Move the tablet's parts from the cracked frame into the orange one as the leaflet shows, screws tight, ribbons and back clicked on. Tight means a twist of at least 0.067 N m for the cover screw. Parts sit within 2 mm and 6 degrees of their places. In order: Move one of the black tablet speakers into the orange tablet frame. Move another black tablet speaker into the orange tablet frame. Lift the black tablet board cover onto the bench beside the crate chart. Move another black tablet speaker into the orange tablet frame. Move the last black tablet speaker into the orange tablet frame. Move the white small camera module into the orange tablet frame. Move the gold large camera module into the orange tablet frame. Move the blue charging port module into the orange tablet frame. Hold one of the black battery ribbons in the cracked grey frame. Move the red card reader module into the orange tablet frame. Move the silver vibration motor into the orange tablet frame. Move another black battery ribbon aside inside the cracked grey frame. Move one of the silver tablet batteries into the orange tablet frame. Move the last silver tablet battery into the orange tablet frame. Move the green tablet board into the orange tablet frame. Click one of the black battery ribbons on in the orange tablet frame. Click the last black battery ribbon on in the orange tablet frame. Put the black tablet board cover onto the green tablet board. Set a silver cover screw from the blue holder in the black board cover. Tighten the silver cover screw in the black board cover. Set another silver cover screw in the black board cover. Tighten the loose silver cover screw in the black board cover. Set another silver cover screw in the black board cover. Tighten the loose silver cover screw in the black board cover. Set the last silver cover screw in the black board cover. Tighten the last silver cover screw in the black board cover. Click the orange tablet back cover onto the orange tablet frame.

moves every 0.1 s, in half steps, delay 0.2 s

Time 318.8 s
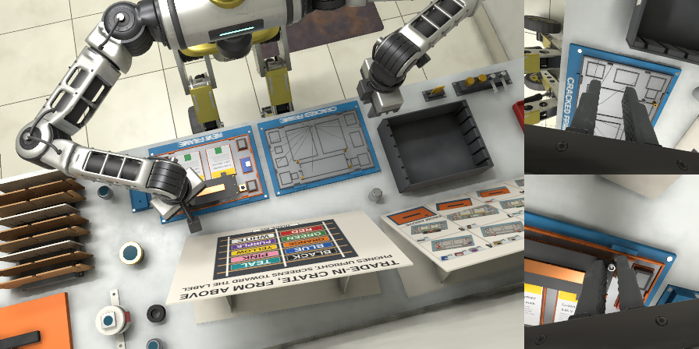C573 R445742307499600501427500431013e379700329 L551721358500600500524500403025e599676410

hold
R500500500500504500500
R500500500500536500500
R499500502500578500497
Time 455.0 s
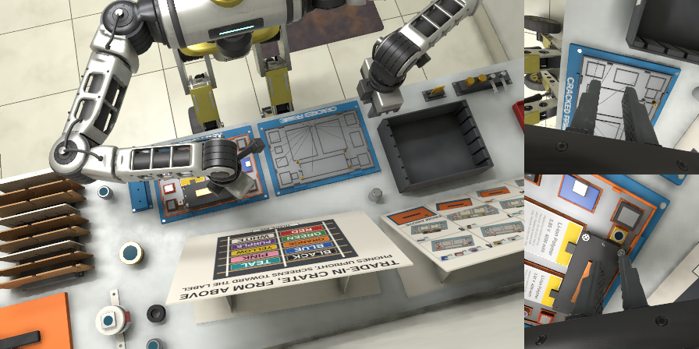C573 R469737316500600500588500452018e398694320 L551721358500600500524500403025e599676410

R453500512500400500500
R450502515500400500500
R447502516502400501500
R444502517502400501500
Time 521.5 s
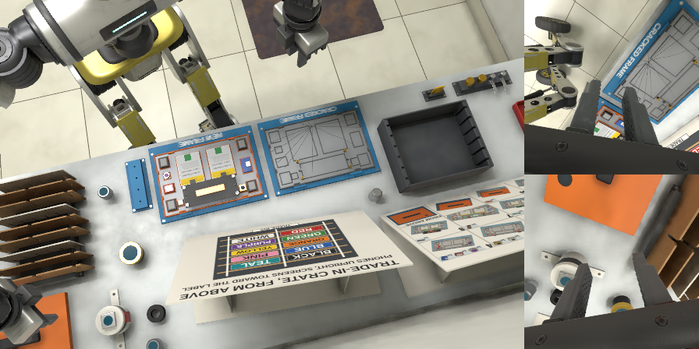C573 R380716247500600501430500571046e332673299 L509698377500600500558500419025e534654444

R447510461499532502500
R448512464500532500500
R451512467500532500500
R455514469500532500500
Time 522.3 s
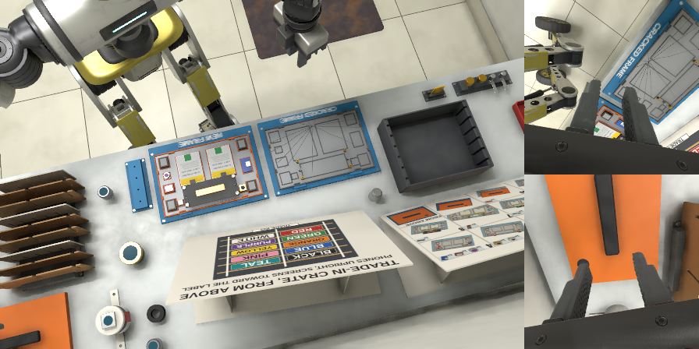C573 R360721233500600500470499596046e332674298 L509698377500600500558500419025e534654444

R480528496
R488532497
R493528497
R495518498
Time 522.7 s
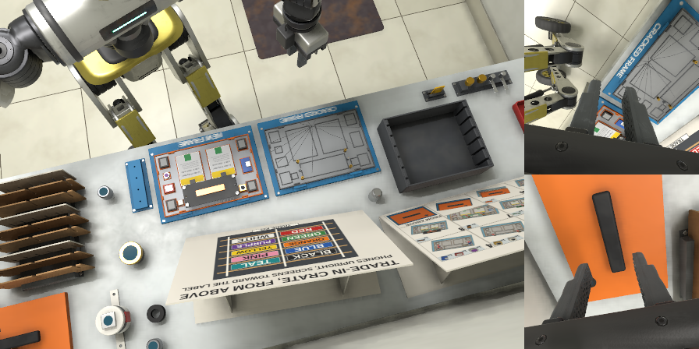C573 R356727231500600500476500597046e331675299 L509698377500600500558500419025e534654444

R498508499500500500500
hold
hold
R500510500500500500493
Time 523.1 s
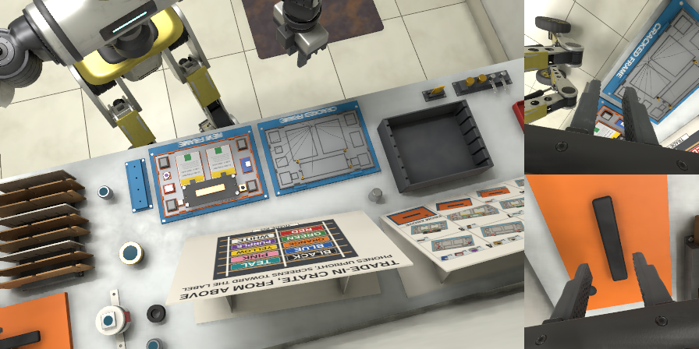C573 R355729231500600500476500597046e331676299 L509698377500600500558500419025e534654444

R500520500
R500530500502502501500
R500534500
R499536502500502500500
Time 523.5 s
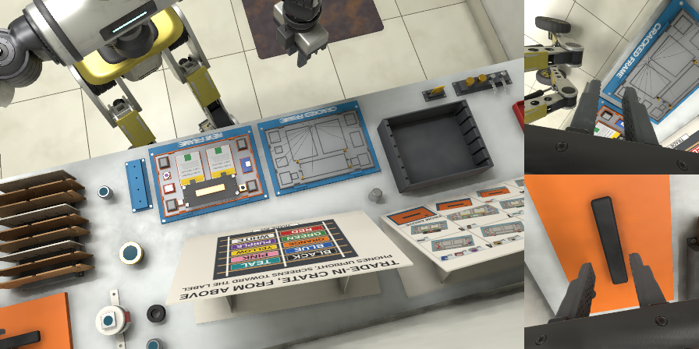C573 R355733231500600500476500597039e331677299 L509698377500600500558500419025e534654444

R499532502
R500528500
R500522500e503500497
R500518500
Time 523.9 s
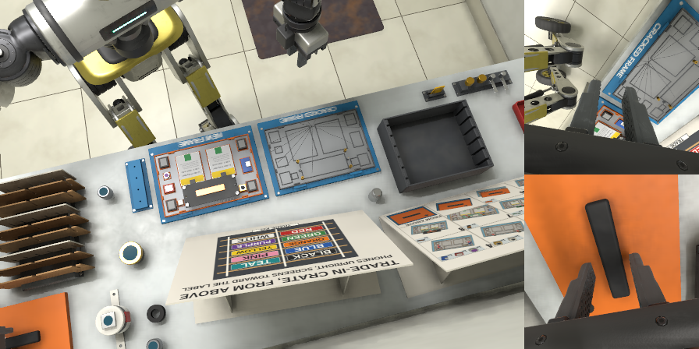C573 R355740231500600500477500597039e332679299 L509698377500600500558500419025e534654444

R500514500
R500512500
R500508500
R500506500
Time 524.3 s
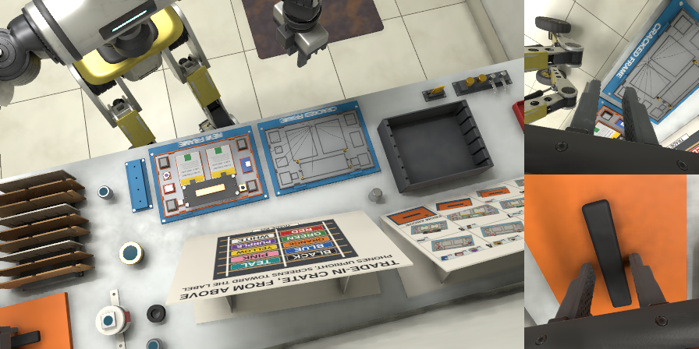C573 R355744231500600500477500597039e332679299 L509698377500600500558500419025e534653444

hold
hold
R500500500
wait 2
R500500500500500500477
hold
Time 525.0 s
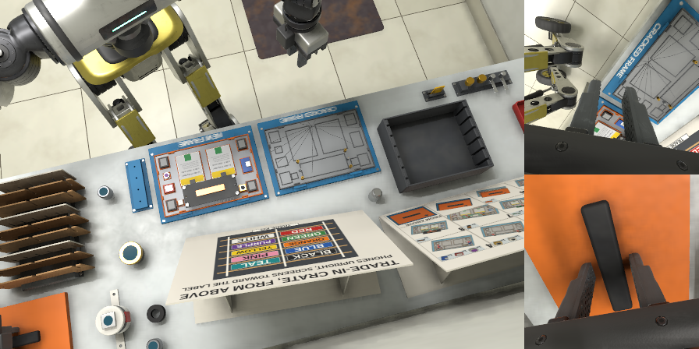C573 R355744231500600500477500597039e332679299 L509698377500600500558500419025e534653444

hold
hold
hold
hold
R500500500500500500490
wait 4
R500496500
R499492502
R499484502
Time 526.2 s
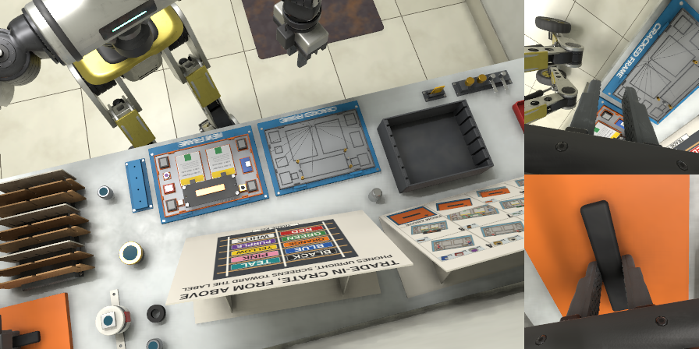C573 R355744231500600500477500597023e332679299 L509698377500600500558500419025e534653444

R500478500
R500470500
R500462500
R501450503
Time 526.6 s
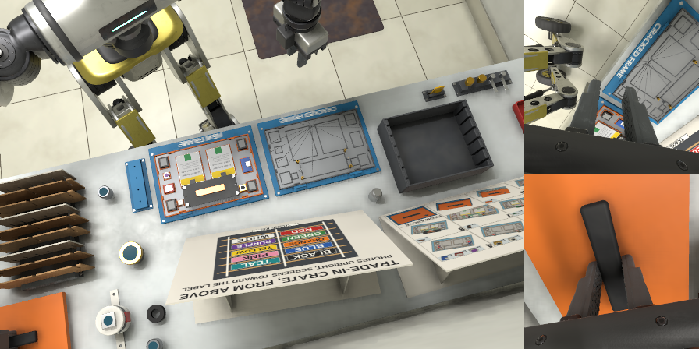C573 R355740232500600500477500597023e331678299 L509698377500600500558500419025e534653444

R505438504
R506434507
R507438510
R510454513
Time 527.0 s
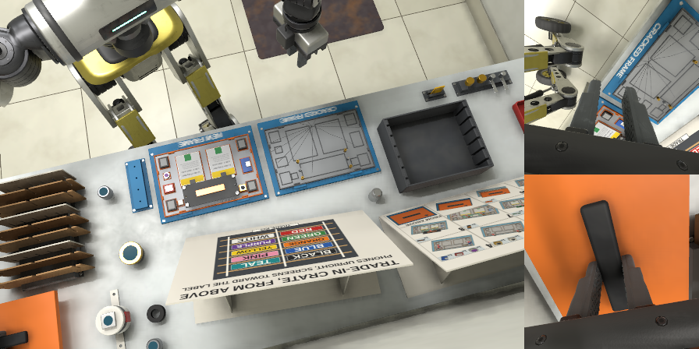C573 R356728232500600500477500597023e330675300 L509698377500600500558500419025e534653444

R516468518
R526476529
R536480542
R543484556
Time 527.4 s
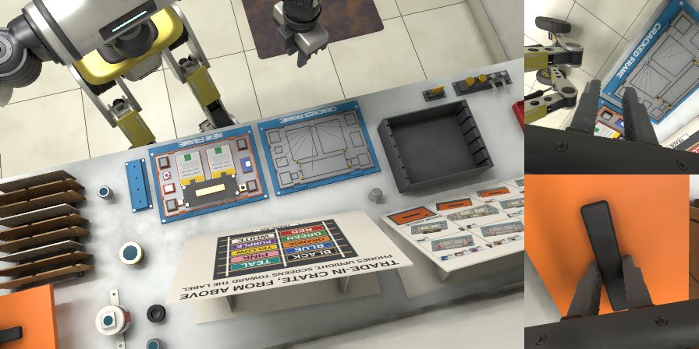C573 R359720237500600500477500597023e328673301 L509698377500600500558500419025e534653444

R547490562
R547494558
R545496553
R545498553
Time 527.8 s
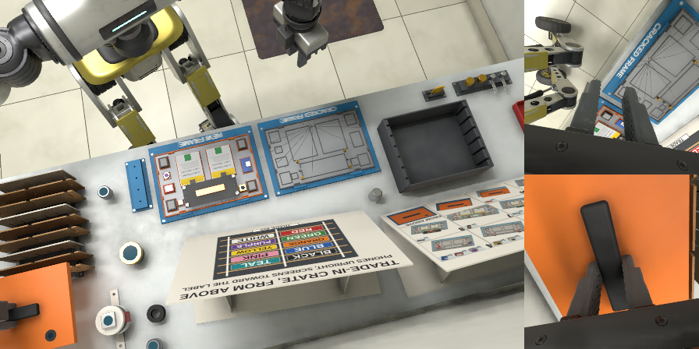C573 R369717249500600500477500597023e324671305 L509698377500600500558500419025e534653444

R546498553
R546500553
R548502554
R546502553
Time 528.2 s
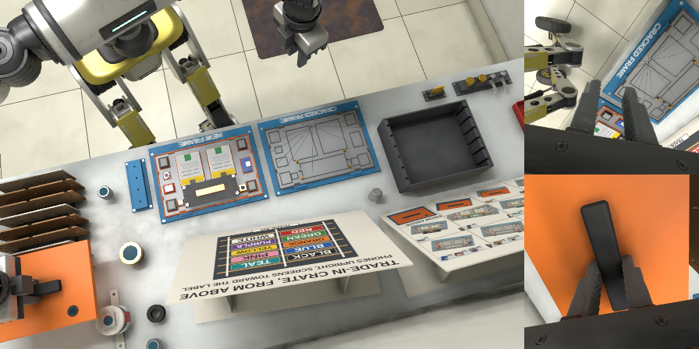C573 R378717260500600500477500597023e323671305 L509698377500600500558500419025e534653444

R546502553
R545500551
R547500551
R547500551e518502484
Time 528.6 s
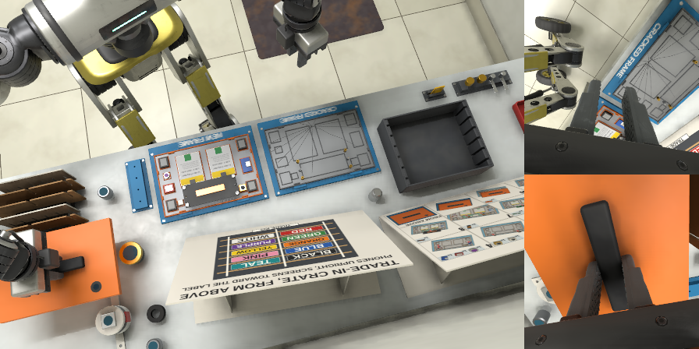C573 R388718272500600500477500597023e325672304 L509698377500600500558500419025e534653444

R549500552
R548500550
R548502550
R551502549
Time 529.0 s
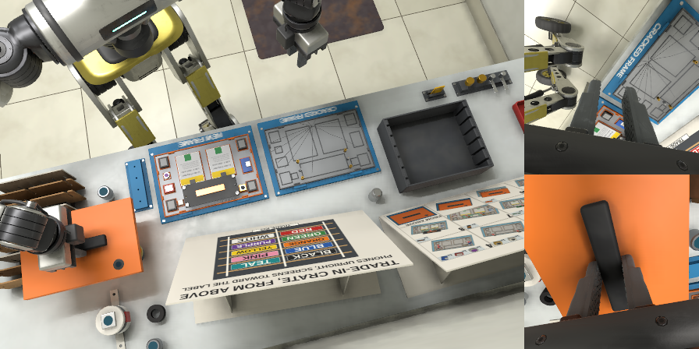C573 R399718283500600500477500597023e330673300 L509698377500600500558500419025e534654444

R553500548
R556502547e552506471
R558504547
R561506549
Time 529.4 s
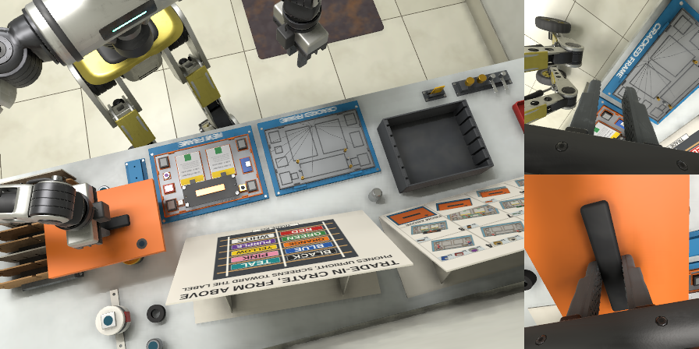C573 R412719294500600500477500597023e339676294 L509698377500600500558500419025e534654444

R564508548
R567512547
R567512547
R565512546
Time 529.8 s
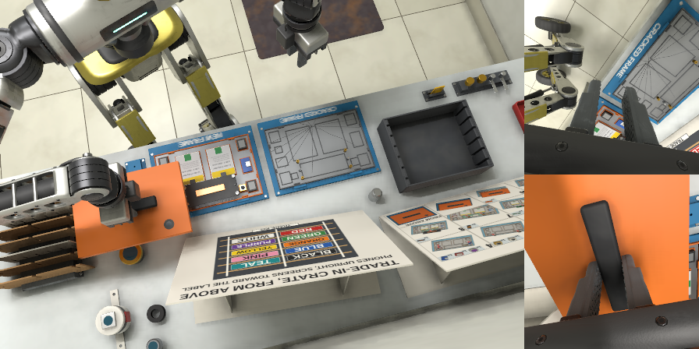C573 R424720303500600500477500597023e355679289 L509698377500600500558500419025e534654444

R563514545
R561514545
R558512541
R554514535
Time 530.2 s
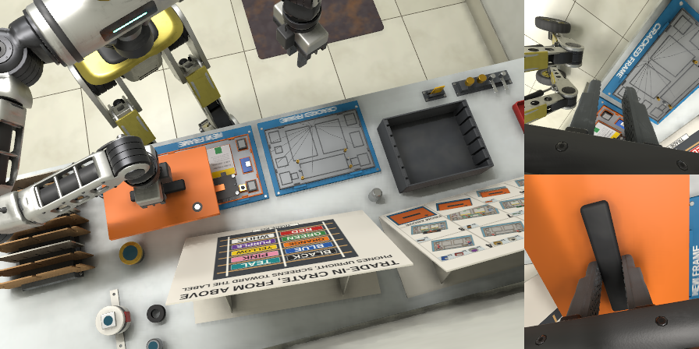C573 R437723313500600500477500597023e372682287 L509698377500600500558500419025e534654444

R552516532
R546516529
R540514529
R533514523
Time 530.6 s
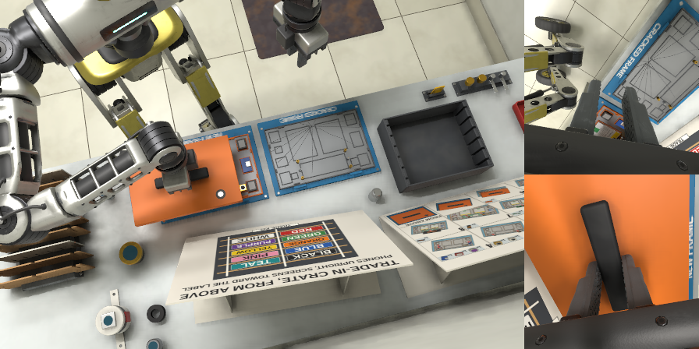C573 R448727320500600500477500597023e385684288 L509698377500600500558500419025e534654444

R527516518
R522516514
R520516513
R517514512
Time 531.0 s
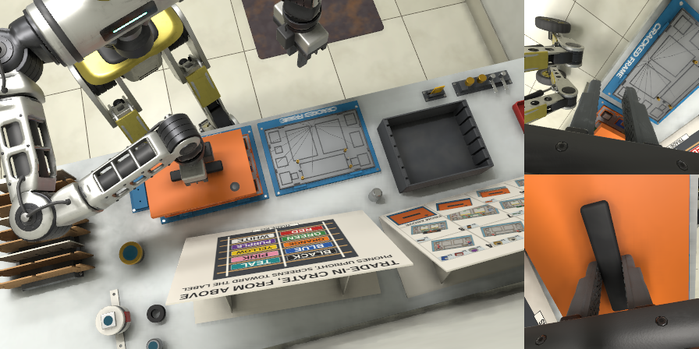C573 R455730325500600500477500597023e393686290 L509698377500600500558500419025e534654444

R511514509
R507510503
R504506502
hold
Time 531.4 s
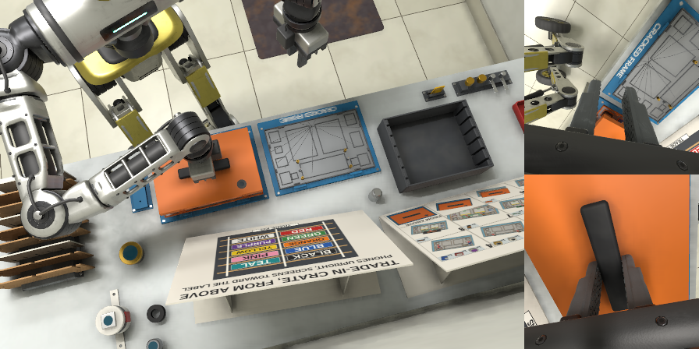C573 R457733326500600500477500597023e395688291 L509698377500600500558500419025e534654444

hold
R500500500
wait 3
R499506502
R499514502
R497518501
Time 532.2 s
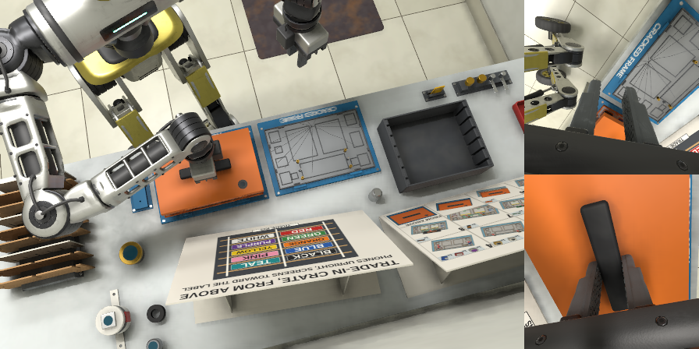C573 R458734327500600500477500597023e395688291 L509698377500600500558500419025e534654444

R497516501
hold
R500502500
hold
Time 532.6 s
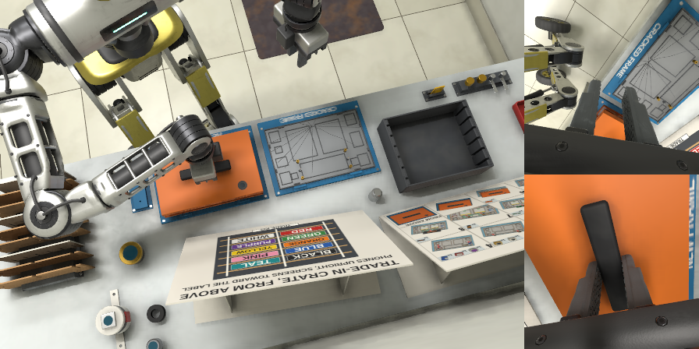C573 R457738327500600500477500597023e395690292 L509698377500600500558500419025e534654444

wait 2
R500500500
R500504500
R500506500
R500506500
R500504500
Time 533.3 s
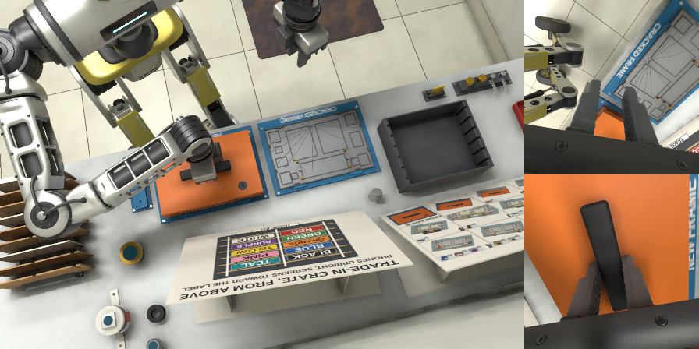C573 R457738327500600500477500597023e395690292 L509698377500600500558500419025e534654444

R500504500
hold
R500502500
R500502500
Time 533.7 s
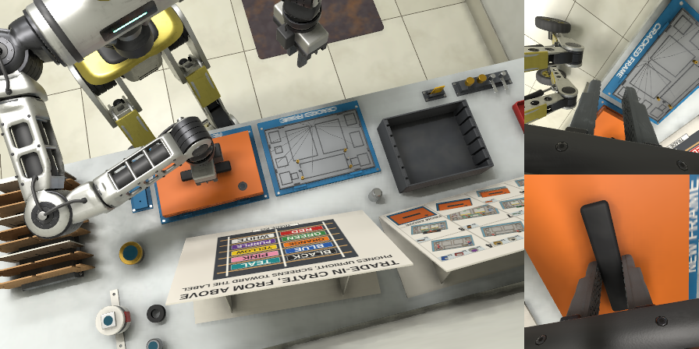C573 R457739327500600500477500597023e395691292 L509698377500600500558500419025e534654444

hold
R500502500
hold
R499502502
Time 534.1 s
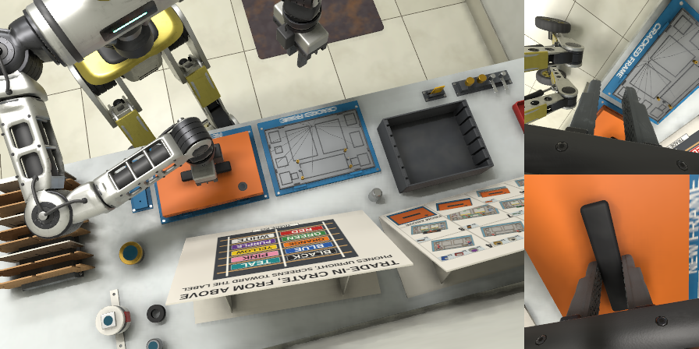C573 R457740327500600500477500597023e394691292 L509698377500600500558500419025e534654444

R500502500
hold
R498502499
R498502499
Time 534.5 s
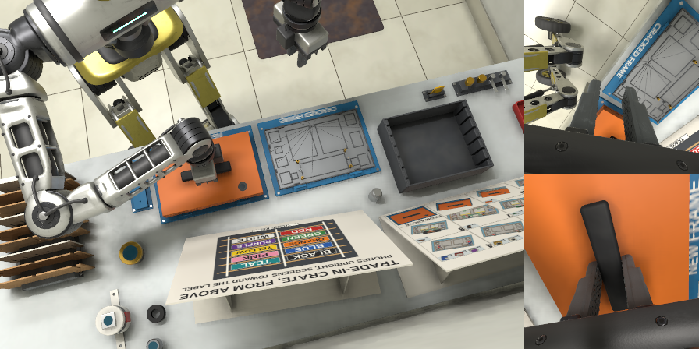C573 R457740327500600500477500597023e394691292 L509698377500600500558500419025e534654444

R500504500
hold
R500498500
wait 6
R499498497
R499500497
R499502497
hold
R499504497
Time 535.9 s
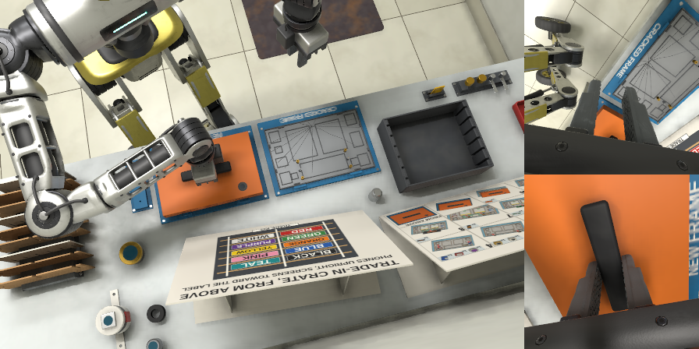C573 R457741327500600500477500597023e394692292 L508698377500600500558500419025e534654444

R499506497
R499508497
R501510498
hold
R499512497
R499514497
R501514498
R501516498
R501518498
R501520498
hold
R501500498
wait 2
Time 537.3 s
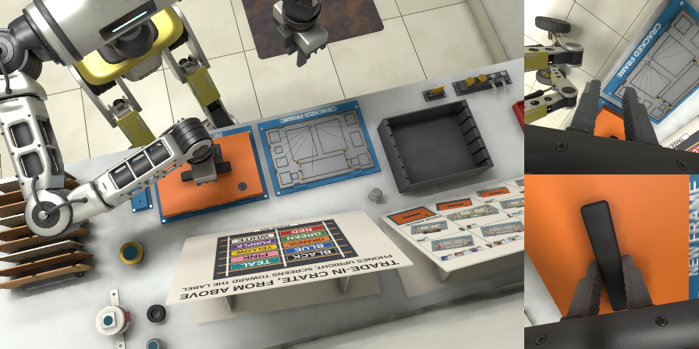C573 R457741327500600500477500597023e394692292 L508698377500600500558500419025e534654444

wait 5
R501498498
hold
hold
R501496498
hold
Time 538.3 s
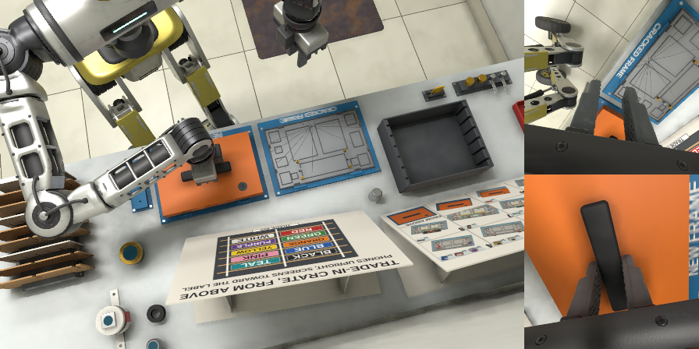C573 R457741327500600500477500597023e394692292 L509698377500600500558500419025e534654444

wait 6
R501498498500500500519
R499500497500500500523
hold
R499502502500500500504
hold
hold
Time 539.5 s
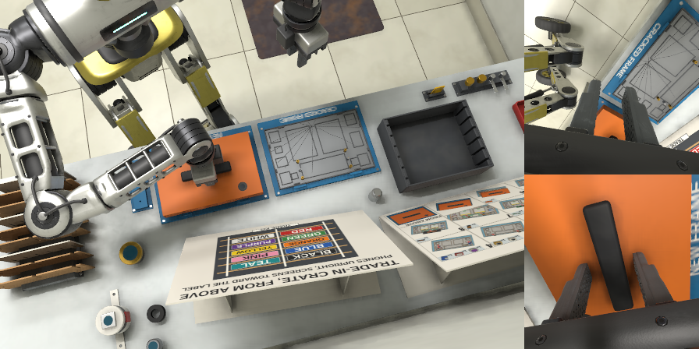C573 R457741327500600500477500597050e394691292 L509698377500600500558500419025e534654444

R500500500
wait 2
R500498500
R500496500
R500488500
R500480500
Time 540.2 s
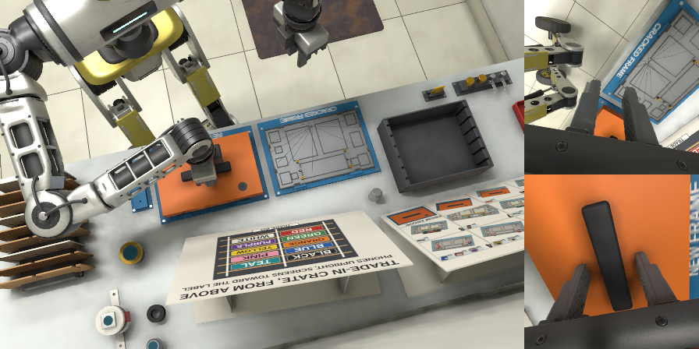C573 R457740327500600500477500597050e394691292 L509698377500600500558500419025e534654444

R502470501
R501460503
R501446507e511468494
R502438510e514448493
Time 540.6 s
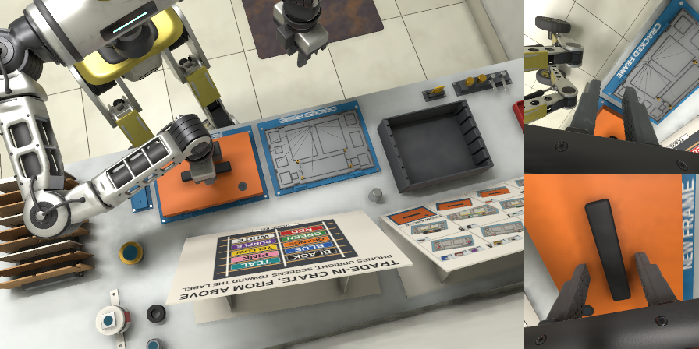C573 R457734327500600500477500597050e395688291 L509698377500600500558500419025e534654444

R502436510
R500438509e511442496
R501438512e509436495
R503434512
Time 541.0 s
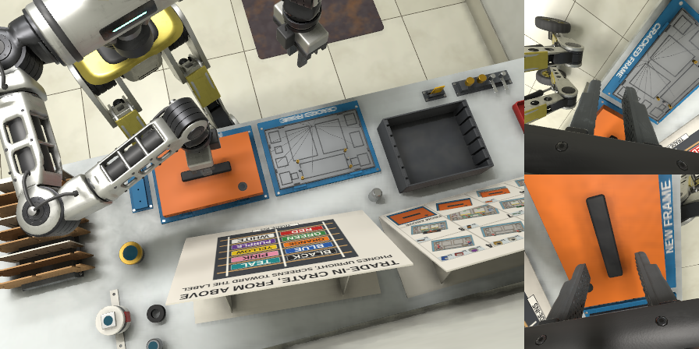C573 R457721329500600500477500597050e398677290 L509698377500600500558500419025e534654444

R502432514e511438505
R502430516 Le500496500
R500434520e509440509
R500442520e507440510
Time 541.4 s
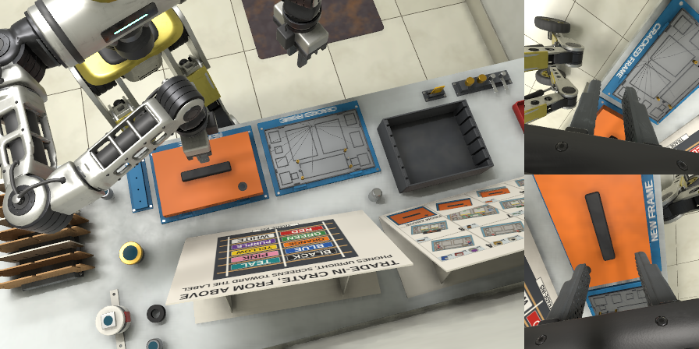C573 R458706332500600500477500597050e400664291 L509698377500600500558500419025e534655443

R502458516
R501470512
R499486506
L500500500
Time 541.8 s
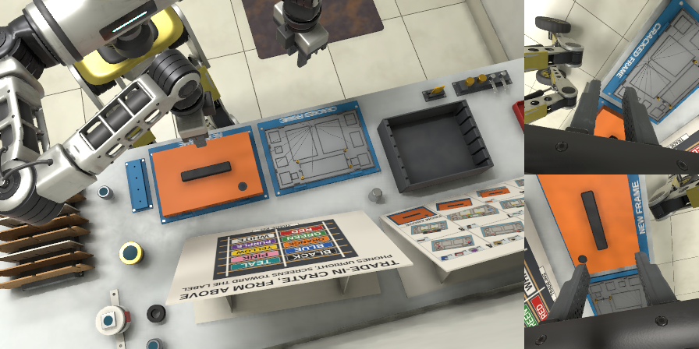C573 R458696336500600500477500597050e402655293 L509698377500600500558500419025e534654444

hold
hold
hold
hold
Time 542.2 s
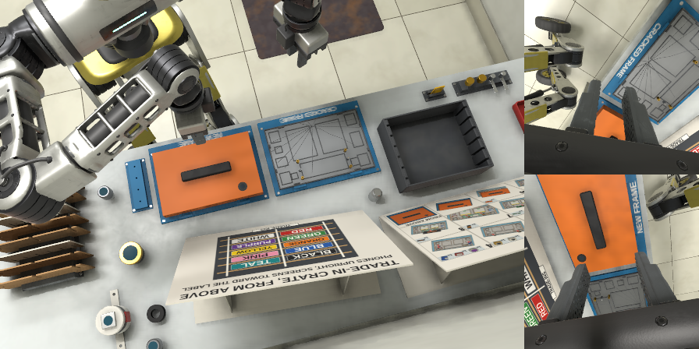C573 R458696336500600500477500597050e402654293 L509698377500600500558500419025e534654444

hold
hold
hold
hold
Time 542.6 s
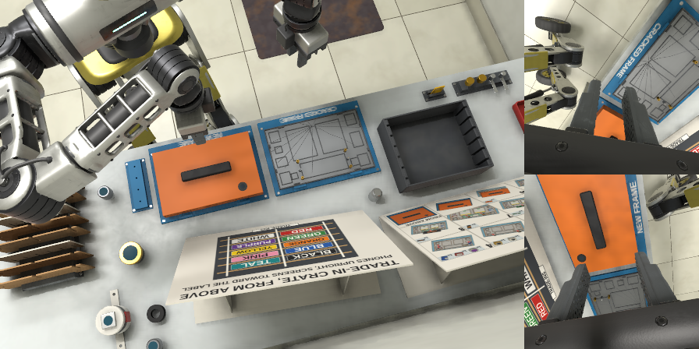C573 R458696336500600500477500597050e402654293 L509698377500600500558500419025e534654444

hold
hold
hold
hold
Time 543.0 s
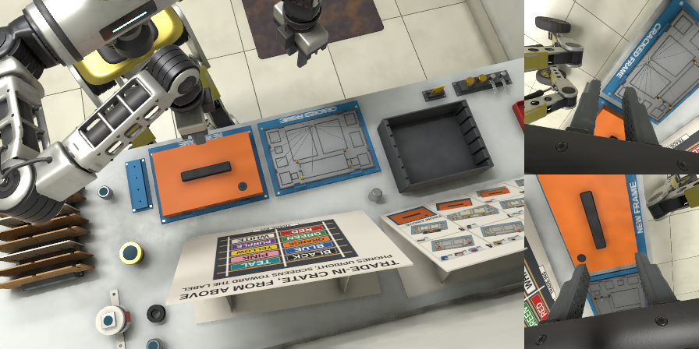C573 R458696336500600500477500597050e402654293 L509698377500600500558500419025e534654444

done
